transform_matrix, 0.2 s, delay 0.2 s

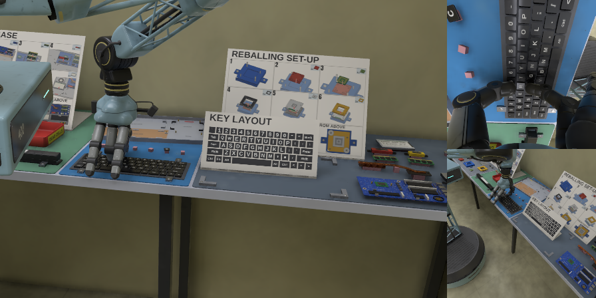R 285 480 10, 0 -1 -100, -26 -97 1, 16, tips 0 -22 158, 30 124 157, 0 17 160, -30 126 156. Camera 330 -729 501, 18 92 -35, 98 -17 6
matrix: 0.966 -0.258 -0.001 0.285 -0.258 -0.966 -0.014 0.480 0.003 0.014 -1.000 0.010; gripper: 0.016; thumb: 0.000 -0.022 0.158; index: 0.030 0.124 0.157; middle: 0.000 0.017 0.160; ring: -0.030 0.126 0.156

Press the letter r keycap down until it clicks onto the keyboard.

matrix: 0.966 -0.258 0.000 0.284 -0.258 -0.966 -0.023 0.475 0.006 0.022 -1.000 0.014; thumb: 0.000 -0.021 0.158; middle: 0.000 0.019 0.160; ring: -0.030 0.125 0.157
